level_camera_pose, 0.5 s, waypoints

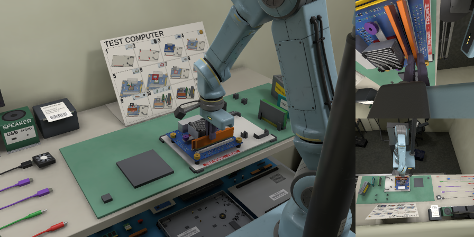R 81 540 843, 0 100 0, 52 0 -85, 5. Base. Camera 625, -1 50 86, 100 2 0
R520635461500600500552500415005 B500500500

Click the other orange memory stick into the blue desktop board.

R520637461500600500552500415000
